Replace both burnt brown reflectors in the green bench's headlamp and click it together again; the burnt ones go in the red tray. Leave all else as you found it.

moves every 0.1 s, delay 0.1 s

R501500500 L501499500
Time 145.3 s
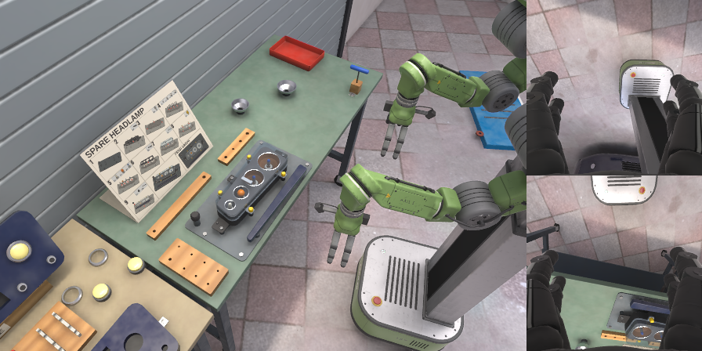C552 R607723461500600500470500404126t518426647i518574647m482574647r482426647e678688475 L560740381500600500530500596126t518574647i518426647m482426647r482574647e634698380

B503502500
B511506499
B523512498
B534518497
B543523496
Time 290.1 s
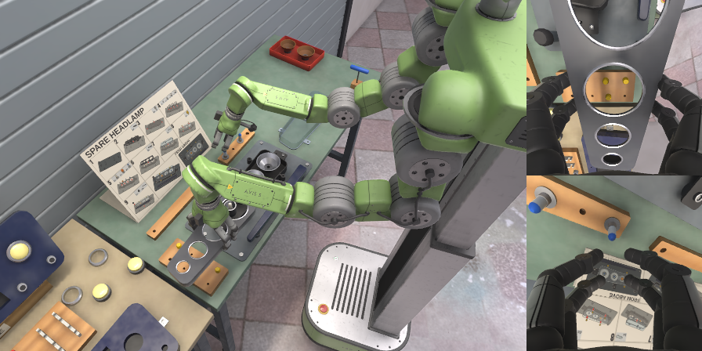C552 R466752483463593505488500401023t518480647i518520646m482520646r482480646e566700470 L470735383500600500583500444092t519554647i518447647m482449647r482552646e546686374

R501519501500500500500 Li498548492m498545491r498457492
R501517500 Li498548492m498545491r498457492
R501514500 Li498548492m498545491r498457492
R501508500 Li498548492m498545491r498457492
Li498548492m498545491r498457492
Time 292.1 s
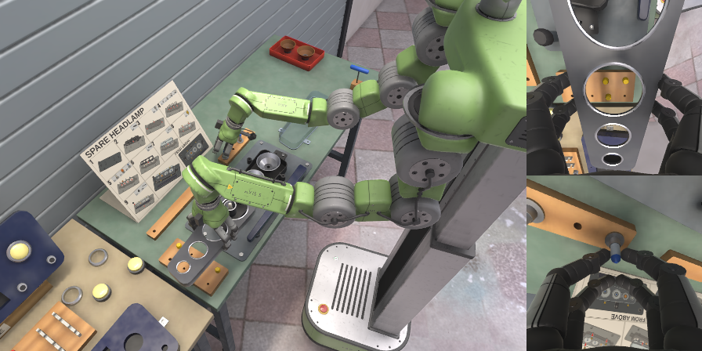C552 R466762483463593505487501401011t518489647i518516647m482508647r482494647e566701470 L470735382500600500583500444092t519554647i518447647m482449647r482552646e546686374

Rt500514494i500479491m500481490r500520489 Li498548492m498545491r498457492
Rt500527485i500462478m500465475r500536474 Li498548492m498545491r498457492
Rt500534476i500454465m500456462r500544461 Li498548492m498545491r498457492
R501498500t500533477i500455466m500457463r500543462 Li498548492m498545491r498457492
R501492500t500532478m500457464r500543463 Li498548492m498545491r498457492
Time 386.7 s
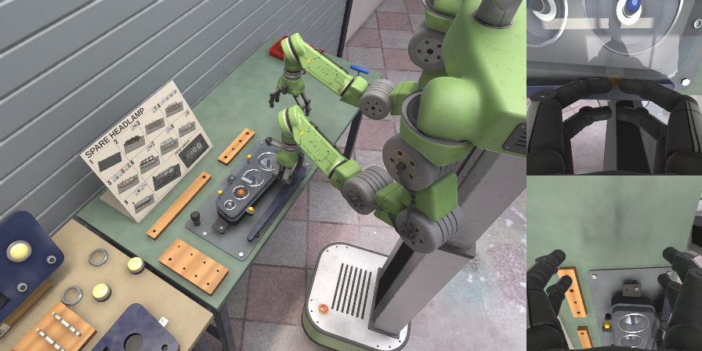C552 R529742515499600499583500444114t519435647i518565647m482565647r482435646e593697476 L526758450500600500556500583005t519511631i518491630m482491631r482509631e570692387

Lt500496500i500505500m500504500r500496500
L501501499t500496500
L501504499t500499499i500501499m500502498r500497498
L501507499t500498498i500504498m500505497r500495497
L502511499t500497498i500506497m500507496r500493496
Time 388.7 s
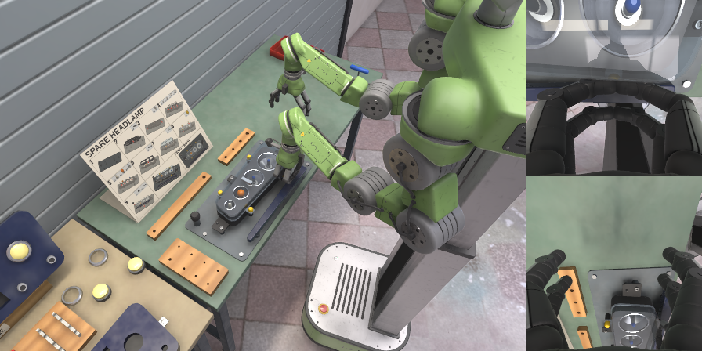C552 R529741515499600499583500444114t519435647i518565647m482565647r482435646e593697476 L526760451499600500556500583000t519506629i518496629m482494631r482506631e570692387

L501489498t500508501i500493500m500495498r500505498e499489501
L500475499t500520502i500478501m500479500r500521500e500491500
L499465498t500524502i500473502m500474501r500526501e499495501
L494459498i500479501m500479501r500521501e496495503
L488457497i500489500e492493507
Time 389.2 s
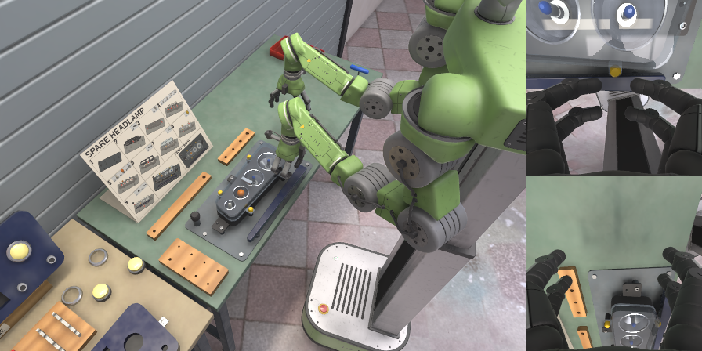C552 R529742515499600499583500444114t519435647i518565647m482565647r482435646e593696476 L525748450500600500556500583036t519527632i518475631m482475631r482525631e570689387

L484459497e489491509
L482465496e488488509
L486475497t500500499e490490507
L491483498e493494505
L496491498e496498503
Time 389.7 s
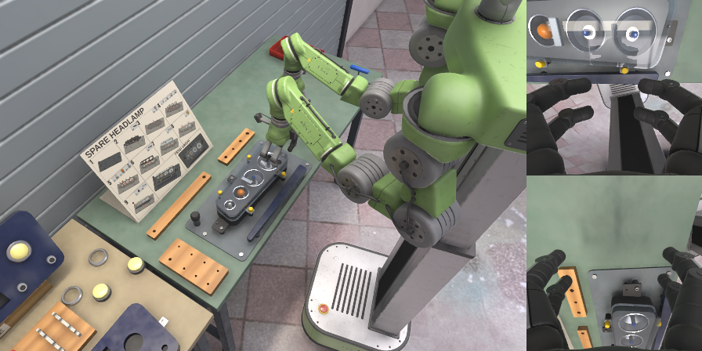C552 R529741515499600499583500444114t519435647i518565647m482565647r482435646e593696476 L517730449500600500556500583048t519532631i518468631m482468631r482532631e565684390

hold
hold
hold
hold
hold
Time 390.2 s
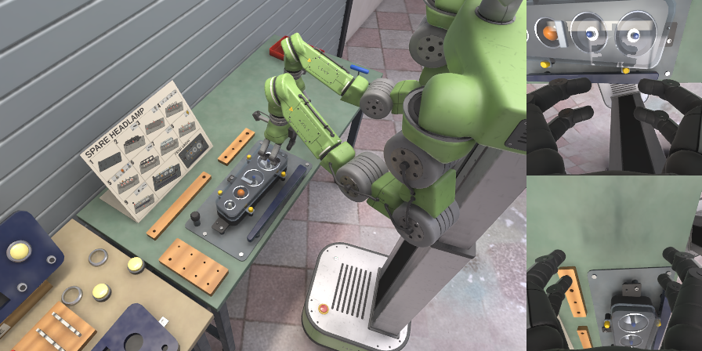C552 R529741515499600499583500444114t519435647i518565647m482565647r482435646e594696476 L516729449500600500556500583048t519532631i518468631m482468631r482532631e564684391

hold
hold
hold
hold
hold
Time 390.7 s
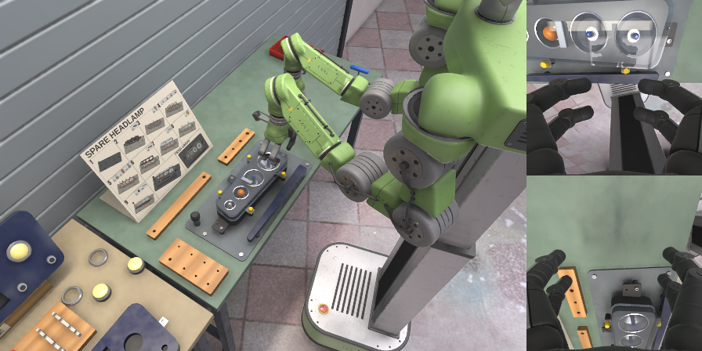C552 R529741515499600499583500444114t519435647i518565647m482565647r482435646e594696476 L516729449500600500556500583048t519532631i518468631m482468631r482532631e564684391

done
